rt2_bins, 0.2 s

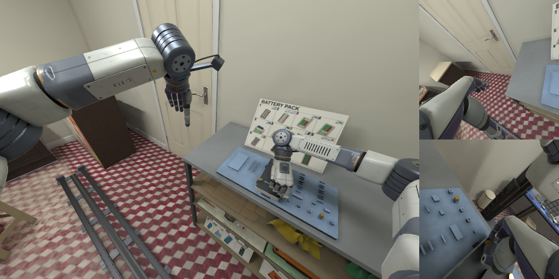R 410 -384 40, -1 1 -100, -91 42 1, 7, tips 18 31 106, 18 63 108, 7 43 74, -10 40 66, -22 39 60. L 589 -40 341, 0 0 -100, -100 0 0, 96, tips 15 12 123, 21 -106 124, 4 -106 125, -13 -107 122, -28 -104 102. Base. Camera 135 -20 556, 79 -18 -58, -23 -97 0

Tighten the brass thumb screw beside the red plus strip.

0 130 127 128 128 128 128 237 128 128 128 128 128 128 128 128 128 128 128 128 128 128 128 128 128 128 128 128 128 0 128 128 128 128 128 128 128 128 128 128 128 128 128 128 128 128 128 128
